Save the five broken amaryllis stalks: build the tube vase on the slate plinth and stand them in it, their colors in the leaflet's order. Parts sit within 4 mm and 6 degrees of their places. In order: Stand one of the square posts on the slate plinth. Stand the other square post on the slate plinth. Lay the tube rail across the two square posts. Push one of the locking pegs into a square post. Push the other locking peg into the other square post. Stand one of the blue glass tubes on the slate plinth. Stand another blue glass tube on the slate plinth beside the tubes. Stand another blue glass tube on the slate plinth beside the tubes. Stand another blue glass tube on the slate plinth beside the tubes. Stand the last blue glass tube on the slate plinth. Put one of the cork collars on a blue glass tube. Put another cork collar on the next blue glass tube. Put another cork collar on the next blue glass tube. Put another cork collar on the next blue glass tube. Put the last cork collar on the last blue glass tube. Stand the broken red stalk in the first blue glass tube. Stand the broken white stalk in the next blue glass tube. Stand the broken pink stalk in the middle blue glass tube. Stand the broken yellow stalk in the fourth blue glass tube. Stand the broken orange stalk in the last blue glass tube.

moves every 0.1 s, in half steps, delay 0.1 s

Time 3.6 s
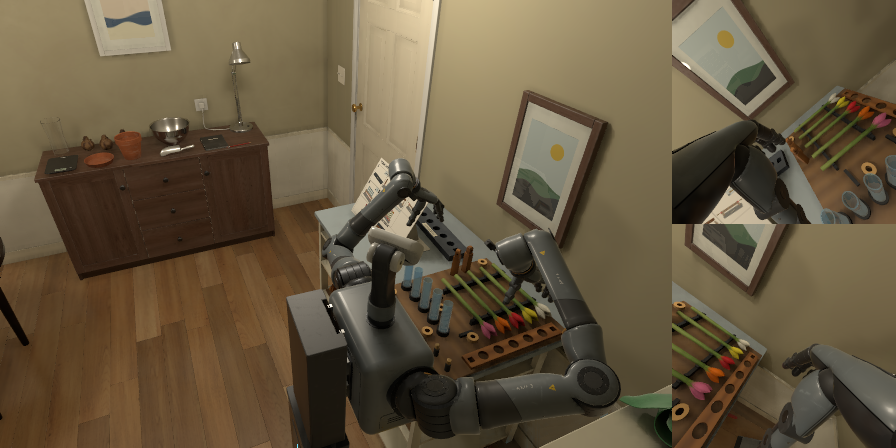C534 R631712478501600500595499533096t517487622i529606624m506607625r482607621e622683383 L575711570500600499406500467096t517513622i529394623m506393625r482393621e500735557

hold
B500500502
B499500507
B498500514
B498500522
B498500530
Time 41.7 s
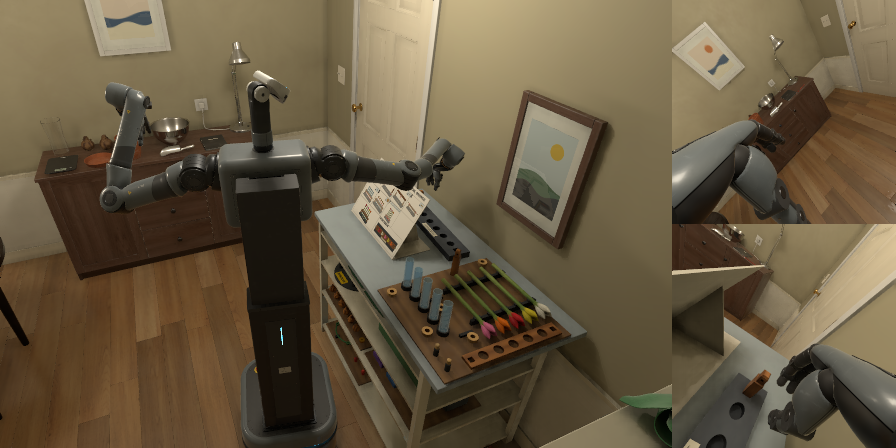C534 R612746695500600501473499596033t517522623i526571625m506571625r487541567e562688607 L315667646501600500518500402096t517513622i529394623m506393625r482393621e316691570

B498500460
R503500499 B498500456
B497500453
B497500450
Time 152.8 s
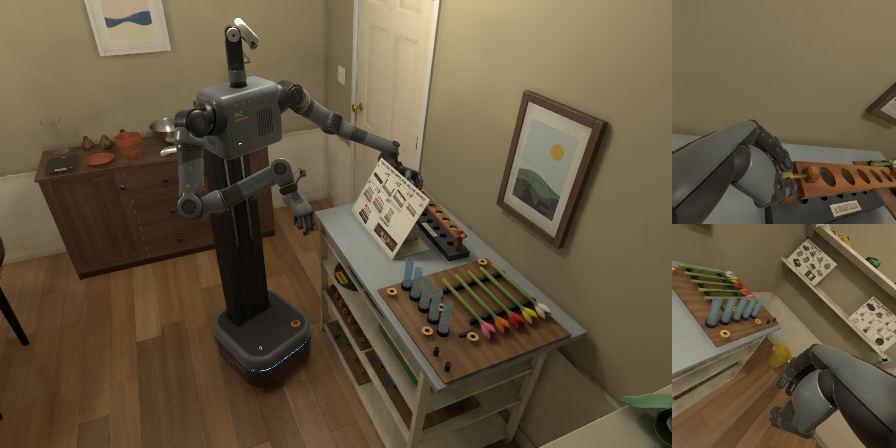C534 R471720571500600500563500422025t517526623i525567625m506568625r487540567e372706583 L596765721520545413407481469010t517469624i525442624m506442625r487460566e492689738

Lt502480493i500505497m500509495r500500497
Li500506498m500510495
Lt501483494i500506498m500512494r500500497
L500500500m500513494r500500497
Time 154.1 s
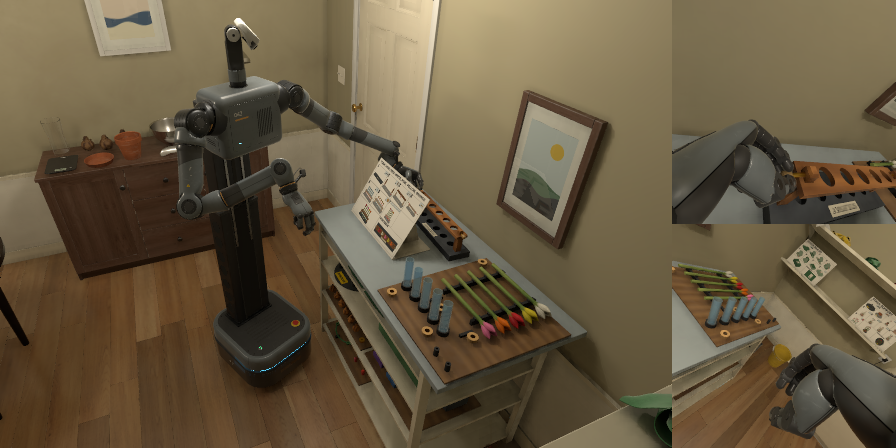C534 R471720571500600500563500422025t517526623i525567625m506568625r487540567e372706583 L596764720520545413407481469005t518465623i524445623m506443625r487458557e492689738

L503500491
hold
Lt499489497r500499499
Lt499487495i500502499m500511494
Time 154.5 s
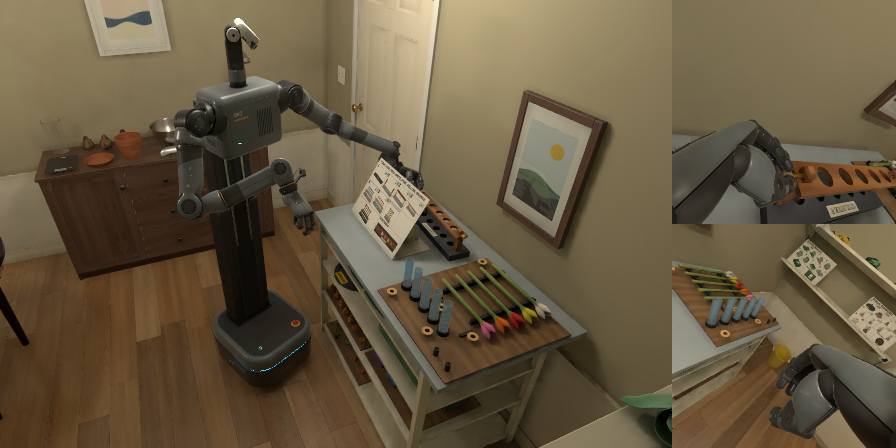C534 R471720571500600500563500422025t517526623i525567625m506568625r487540567e372706583 L596764719520545413407481469005t518465623i524445623m506443625r487458557e492689738

Lt499485495i500503499m500512494
Lt499484495m500513494
Li500503499
hold
hold
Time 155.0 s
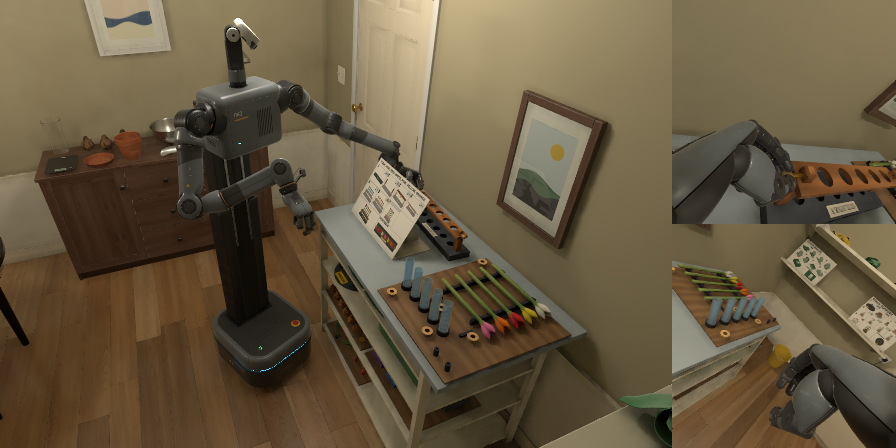C534 R471720571500600500563500422025t517526623i525567625m506568625r487540567e372706583 L596764719520545413407481469004t517464623i524445623m506443625r486457556e492689738

L501500496
Lt499486495i500502499
L503500492
L503500491
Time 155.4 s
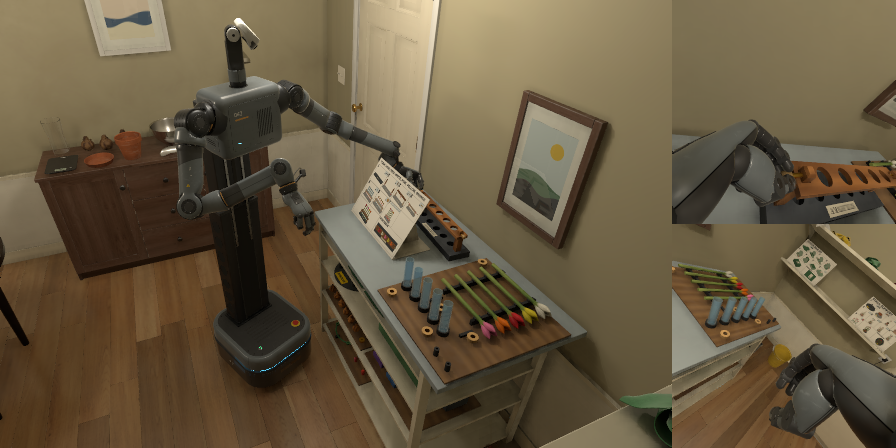C534 R471720571500600500563500422025t517526623i525567625m506568625r487540567e372706583 L596764719520545413407481469004t517464623i524445623m506443625r486457556e492689738

L503500491
L504500489
L504500489
L503500491
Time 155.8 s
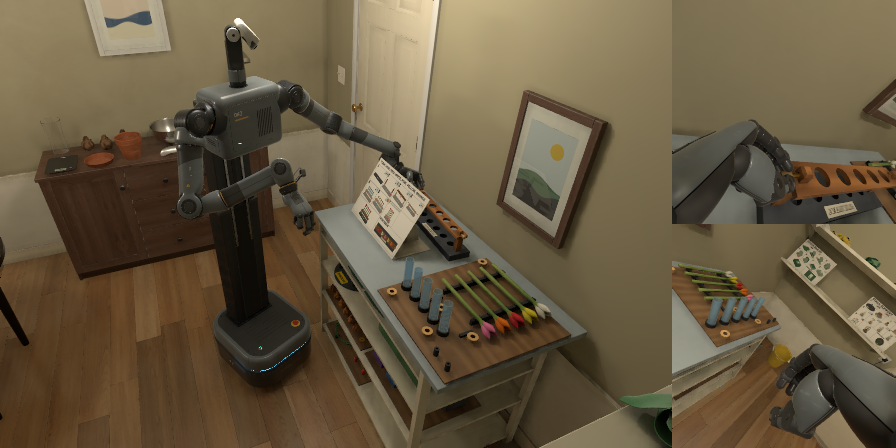C534 R471720571500600500563500422025t517526623i525567625m506568625r487540567e372706583 L597764717520545413407481469004t517464623i524445623m506443625r486457556e492689738

L503502492
hold
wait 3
L501500498t499493498i500501500m500507497
Lt500499500i500501500m500501500
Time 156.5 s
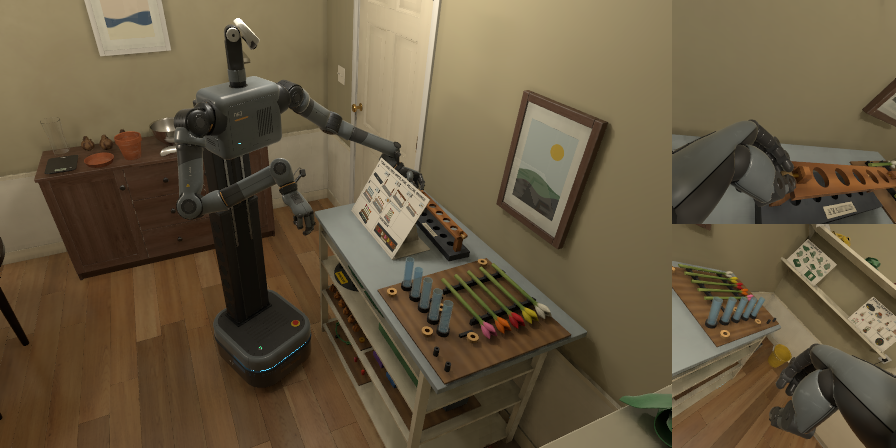C534 R471720572500600500563500422025t517526623i525567625m506568625r487540567e372706583 L597764717520545413407481469004t517464623i524445622m506443625r486457556e492689738

Lt500501500i500499500m500499500
Lt500501500i500498500m500498500
L500502500t500502499i500497500m500498499
Lt500502499i500496500m500498499
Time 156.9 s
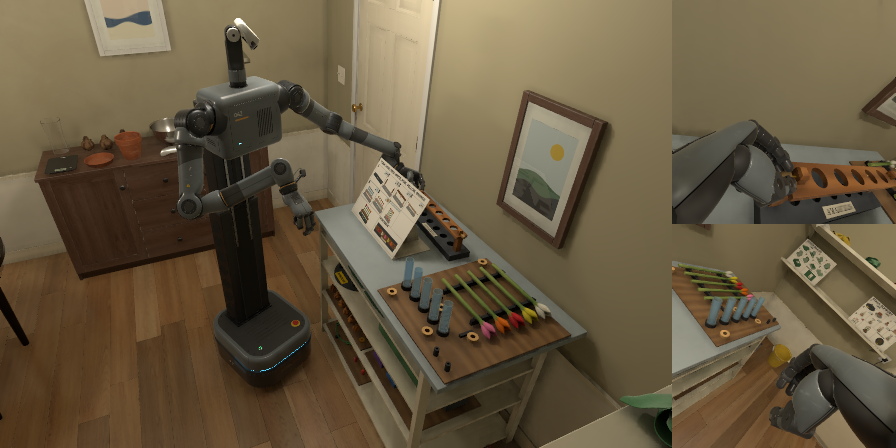C534 R471720571500600500563500422025t517526623i525567625m506568625r487540567e372706583 L597764716520545413407481469008t517467624i524445623m506441626r486457556e492689738

Lt500509500i501489501m500489499r500502504
Lt500509501i501489502r500503506
Lt500507501m500492500r500502507
L500498500i500496501m500498500r500501506
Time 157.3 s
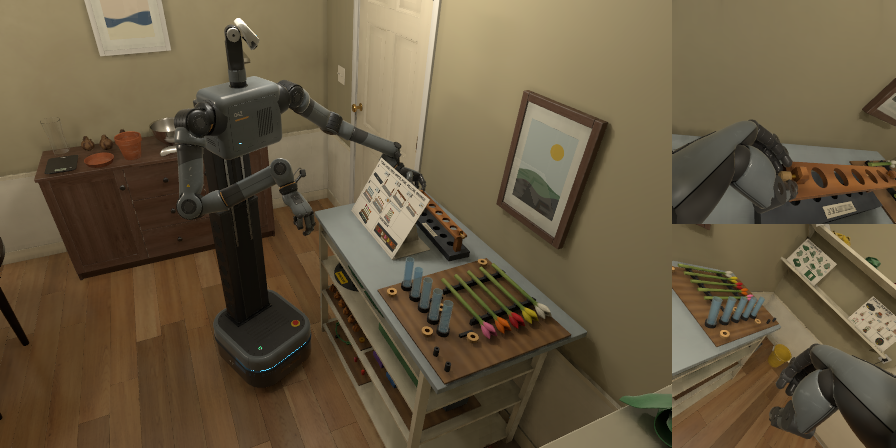C534 R471720571500600500563500422025t517526623i525567625m506568625r487540567e371706583 L597764716520545413407481469024t517473623i525435624m506432625r487459559e492689738

L499494504r500500504
L495490509i500499500r500500503
L491486516i500499500
L487484519
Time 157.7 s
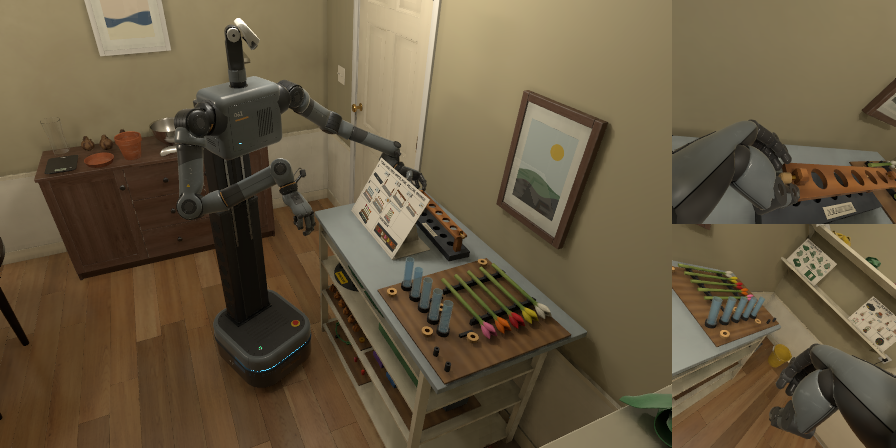C534 R471720571500600500563500422025t517526623i525567625m506568625r487540567e372706583 L597763717520546413407481469030t517476624i526431625m506430625r487460566e491689739

L485486520e487486527
L486488516
L491494510
hold
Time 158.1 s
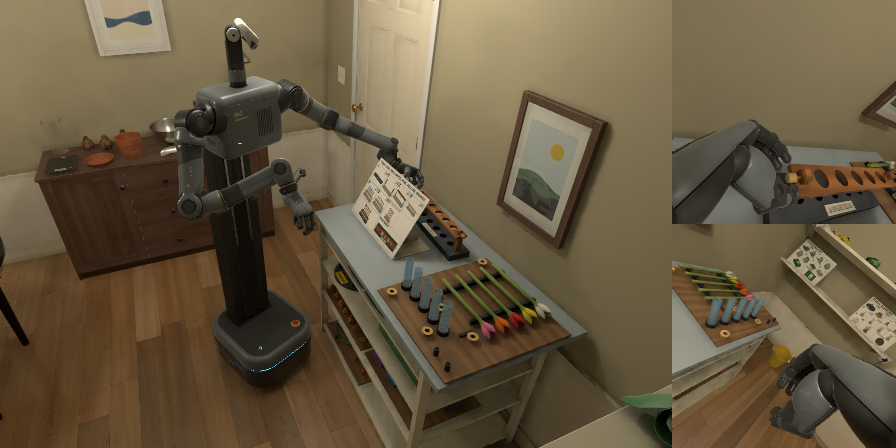C534 R471720571500600500563500422025t517526623i525567625m506568625r487540567e372706583 L594760722520546413407481469030t517476624i526431625m506430625r487460566e488686745

hold
hold
hold
hold
